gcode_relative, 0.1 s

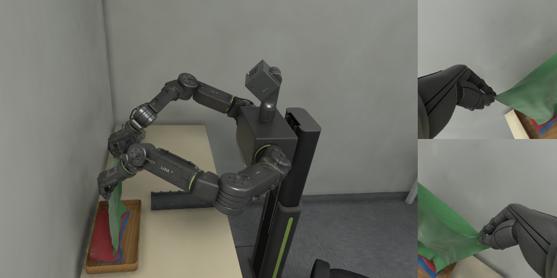R 641 11 342, 11 2 -99, 99 0 11, 0, tips 12 34 105, 18 45 106, 2 43 106, -11 38 103, -23 40 92. L 640 249 359, 10 -6 -99, -99 0 -10, 0, tips 12 -39 104, 19 -42 106, 3 -36 104, -11 -38 102, -24 -40 91. Base. Camera 479 1065 1069, -16 -84 -52, -99 14 7

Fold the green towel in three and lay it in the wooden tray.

T1 G91 G1 X2.8 Y-0.3 Z-3.4
T2 G91 G1 X2.3 Y0.1 Z-3.3
